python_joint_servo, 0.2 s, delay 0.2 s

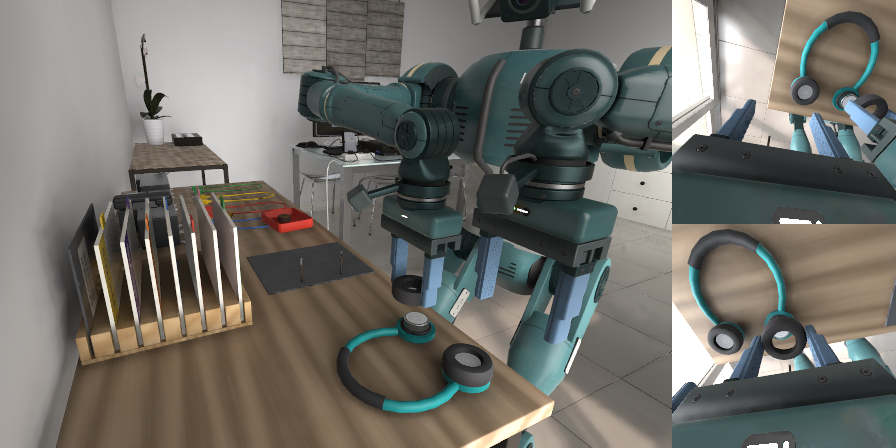R joints 93 0 -99 84 -86 82 -85, 416 82 855, 0 0 -100, -21 -98 0, 58. L joints 85 54 -80 109 -90 96 -137, 434 233 904, 0 -1 -100, -22 -98 1, 76. Torso joints 316. Base. Camera 790 375 1105, -59 -74 -33, -78 62 2
right.servo_j([1.622, 0.005, -1.720, 1.460, -1.498, 1.430, -1.479])
right.gripper.move(0.058)
left.servo_j([1.490, 0.940, -1.404, 1.909, -1.576, 1.676, -2.396])
left.gripper.move(0.076)
torso.move(0.316)
base.move(0.000, 0.000, 0.000)

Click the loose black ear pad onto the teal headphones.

right.servo_j([1.604, -0.025, -1.730, 1.432, -1.513, 1.413, -1.475])
right.gripper.move(0.048)
left.servo_j([1.495, 0.976, -1.395, 1.895, -1.571, 1.688, -2.445])
